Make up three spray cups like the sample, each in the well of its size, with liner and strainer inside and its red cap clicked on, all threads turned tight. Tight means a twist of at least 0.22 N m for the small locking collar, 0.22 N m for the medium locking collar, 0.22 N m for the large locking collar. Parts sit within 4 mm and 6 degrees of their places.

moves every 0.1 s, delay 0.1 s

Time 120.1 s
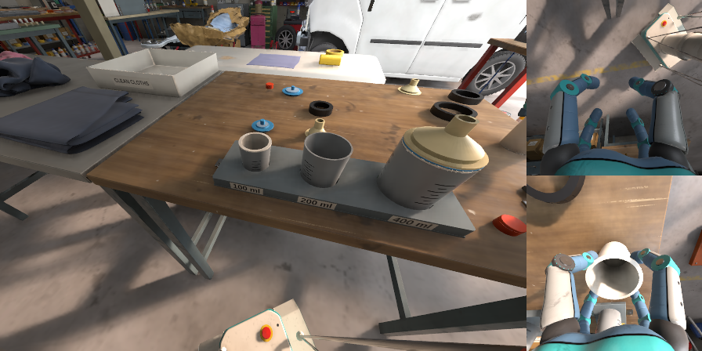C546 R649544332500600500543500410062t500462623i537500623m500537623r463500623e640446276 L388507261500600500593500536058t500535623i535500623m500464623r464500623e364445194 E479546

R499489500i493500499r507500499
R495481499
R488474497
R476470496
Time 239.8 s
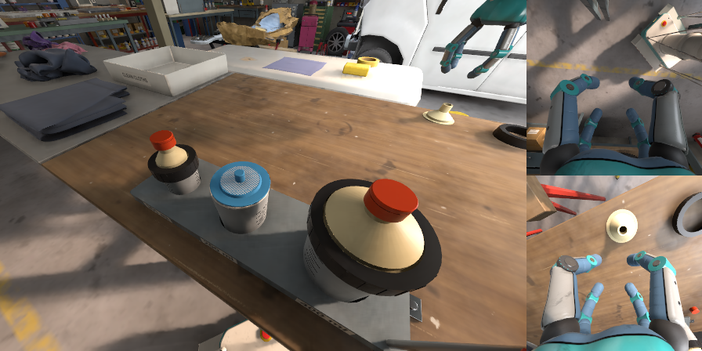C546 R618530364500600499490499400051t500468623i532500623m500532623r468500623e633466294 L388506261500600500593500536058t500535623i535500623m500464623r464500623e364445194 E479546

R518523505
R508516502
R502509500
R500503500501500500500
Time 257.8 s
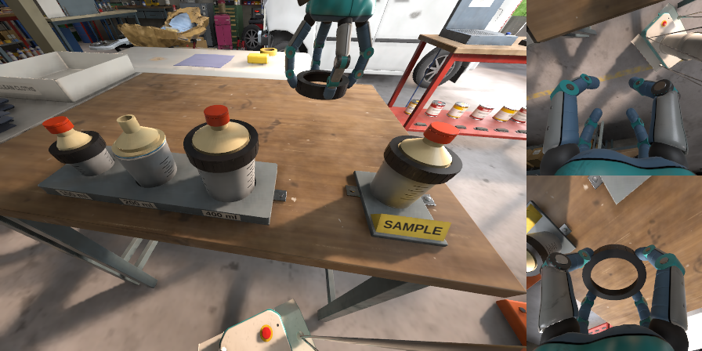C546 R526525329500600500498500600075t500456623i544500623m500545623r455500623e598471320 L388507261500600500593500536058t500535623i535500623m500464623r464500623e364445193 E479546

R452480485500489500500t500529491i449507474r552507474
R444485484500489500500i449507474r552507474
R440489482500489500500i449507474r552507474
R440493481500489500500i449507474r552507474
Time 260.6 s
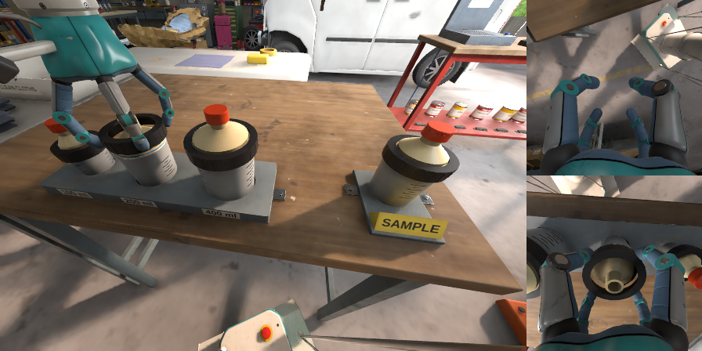C546 R454535309500600500437501577076t500456623i544500623m500545623r455500623e526476312 L388507261500600500593500536058t500535623i535500623m500464623r464500623e364445194 E479546

R500504499i449509474r552509474
R501504499i449509474r552509474
R501504499t500527493i449509474m500447473r552509474
R501504499i449509474r552509474
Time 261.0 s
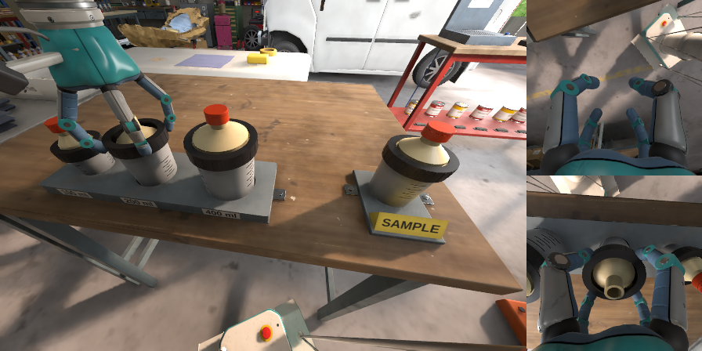C546 R454537309500600500437500577076t500455622i544500623m500545623r455500623e526477312 L388507261500600500593500536058t500535623i535500623m500464623r464500623e364445194 E479546

R500504499i449509474r552509474
R500504500i449509474r552509474
R501498500i449509474r552509474
R501498500i449509474r552509474
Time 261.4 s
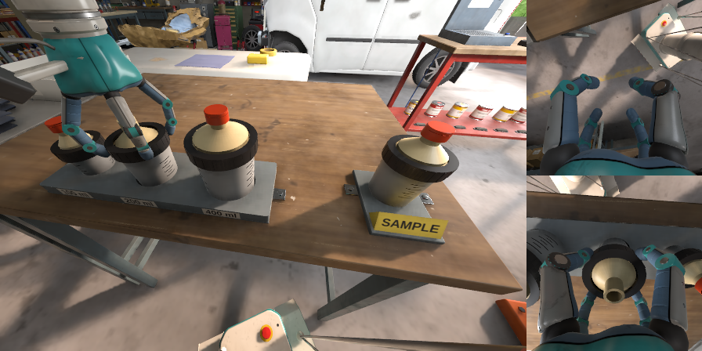C546 R454538309500600500437500577076t500455622i544500623m500544623r455500623e526478312 L388507261500600500593500536058t500535623i535500623m500464623r464500623e364445194 E479546

Ri449509474r552509474
Ri449509474r552509474
Ri449509474r552509474
Ri449509474r552509474
R501500500i449509474r552509474
R501504500t500526493i449509474r552509474
R501507500501508500500i449509474r552509474
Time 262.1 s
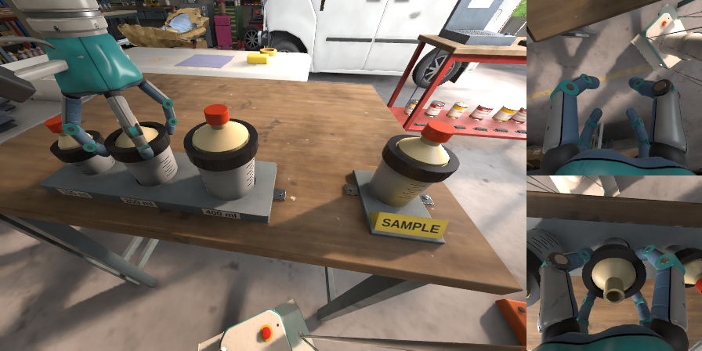C546 R454538309500600500437500577076t500455622i544500623m500544623r455500623e526478312 L388507261500600500593500536058t500535623i535500623m500464623r464500623e364445194 E479546

R501507500500528499500i449509474r551509474
R501506500499546499500i449510474r551509474
R501506501499554499500i449510475r551510475
R501506500500555500500i449510474r551510474
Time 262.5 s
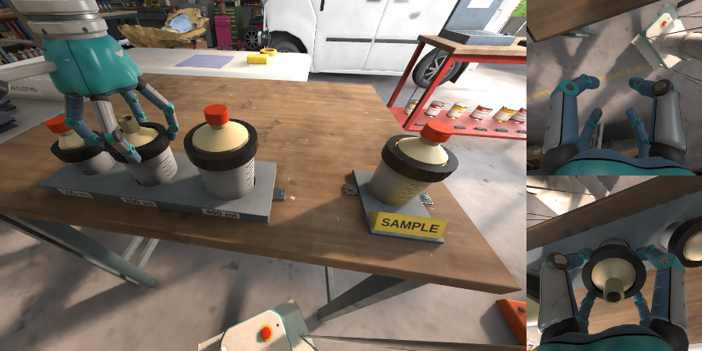C546 R454539309500600500478500598076t500455622i544500623m500544623r455500622e526479312 L388507261500600500593500536058t500535623i535500623m500464623r464500623e364445194 E479546

R501506500500554500500i449510474r551510474
R501506500499555499500i449510475r551510475e501513497
R501506500499555499500i449510475r551510475e501513497
R501506500499554499500i449510475r551510475
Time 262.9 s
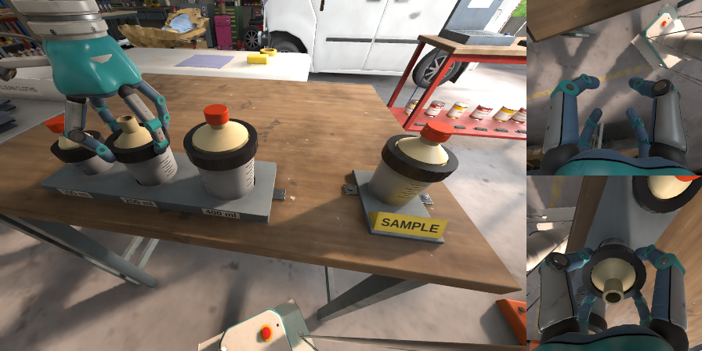C546 R454539309500600500554500584076t500455622i544500623m500544622r455500622e526481311 L388507261500600500593500536058t500535623i535500623m500464623r464500623e364445194 E479546

R501506500499555500500i449510475r551510475
R501506500499556500500t500526494i449510475r551510475
R501506500499555499500i449510475m500448474r551510475
R501506500499554499500i449510474r551510474
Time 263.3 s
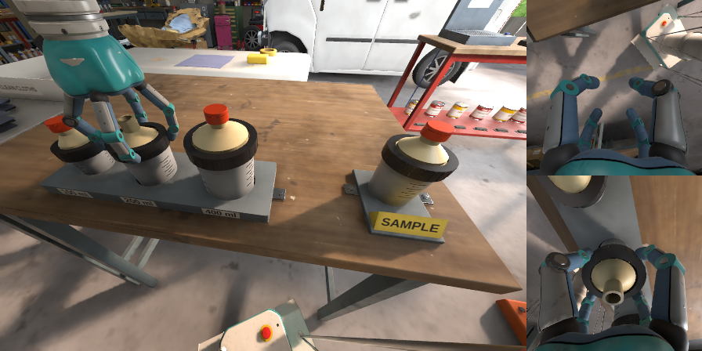C546 R454539309500600500598500520076t500455622i544500622m500544622r455500622e526483311 L388507261500600500593500536058t500535623i535500623m500464623r464500623e364445194 E479546

R501506500499555499500i449510475m500447474r551510475e501513496
R501505500499555500500i449510475r551510475
R501505500499556500500i449510475m500448474r551510475
R501505500499555500500i449510475r551510475
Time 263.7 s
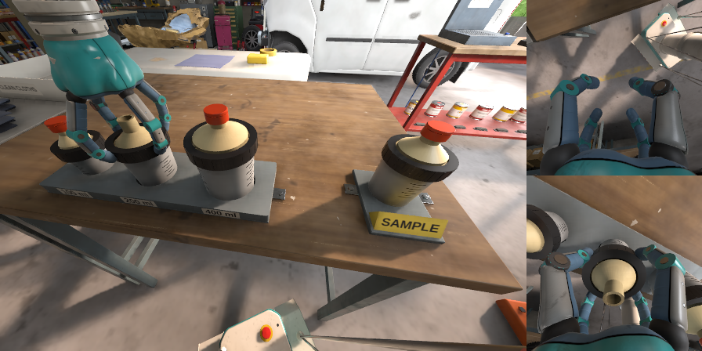C546 R454539309500600500583500445076t500455622i544500622m500544622r455500622e526486310 L388507261500600500593500536058t500535623i535500623m500464623r464500623e364445194 E479546

R501505501499555499500i449510475r551510474
R501505501499555499500i449510475m500447474r551510475
R501505501499555500500i449510475m500448474r551510475e500515494
R501505501500555500500i449510475r551510475
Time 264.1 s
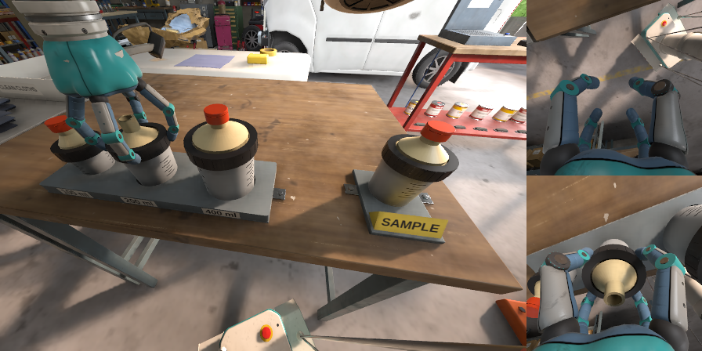C546 R454539309500600500519500402076t500455622i544500622m500544623r455500622e526488309 L388507261500600500593500536058t500535623i535500623m500464623r464500623e364445194 E479546

R501505501500556500500i449510475r551510475
R501505501499556500500i449510475r551510475
R502505501499555500500i449510475r551510475
R502505501499547500500i449510475r551510474
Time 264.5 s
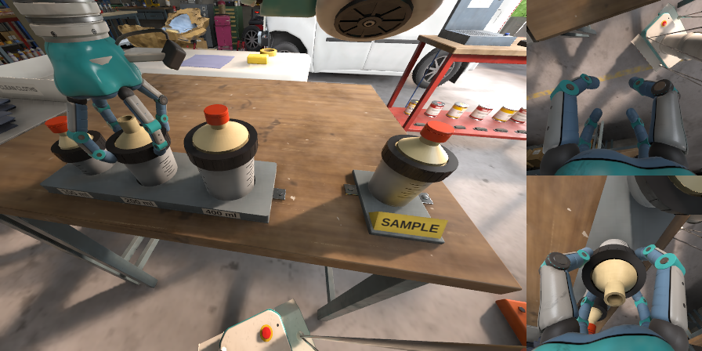C546 R454539309500600500443500418076t500455622i544500622m500544623r455500622e526493306 L388507261500600500593500536058t500535623i535500623m500464623r464500623e364445194 E479546

R501505501500527500500i449510475r551510475
Ri449510475r551510475
Ri449510475r551510475
Ri449510475r551510475
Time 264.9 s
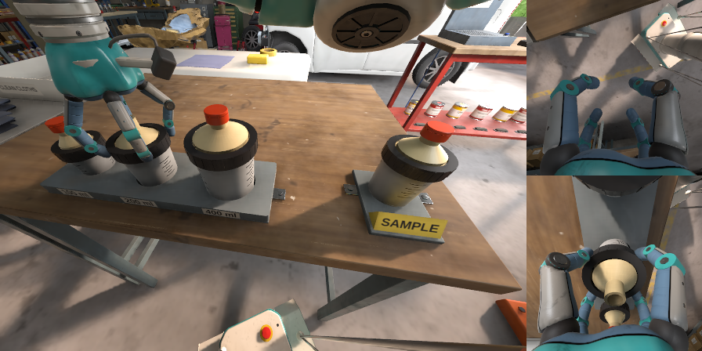C546 R454539309500600500419500441076t500455622i544500622m500544623r455500622e526495305 L388507261500600500593500536058t500535623i535500623m500464623r464500623e364445194 E479546

R502504501t500516498i463505488m500465490r538505488
R502501501t500503500i494501500m500493500r507501500
R502499501t500499500i501500500m500501500r499500500
Rt500498500i502500500m500502500r498500500
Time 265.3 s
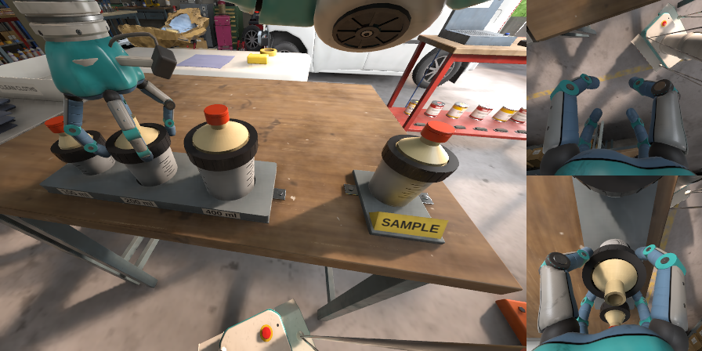C546 R454539309500600500419500441078t500454623i545500623m500546623r454500623e526495305 L388507261500600500593500536058t500535623i535500623m500464623r464500623e364445194 E479546

R501499500500492500500t500496500i503500500m500502500r497500500
R500499500500471500500t500494500i505500500m500504500r495500500
R500499500500454500500i506500500m500505500r495500500
R500499500500447501500i504500500e501494504
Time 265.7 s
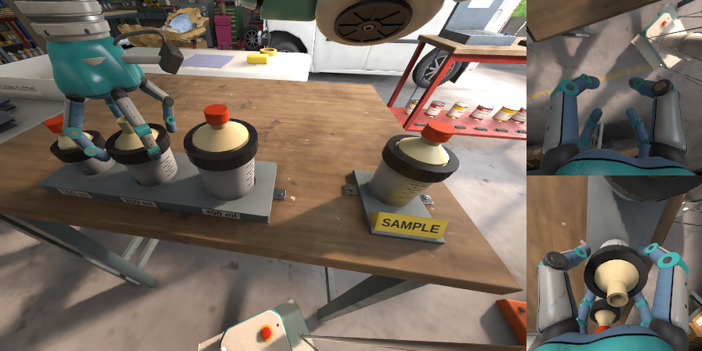C546 R454539309500600500439500421087t500450623i550500623m500550623r450500623e526494306 L388507261500600500593500536058t500535623i535500623m500464623r464500623e364445194 E479546

R500498499501446501500m500502500
R500498498501446501500
R500498499501446500500
R501499500500446500500
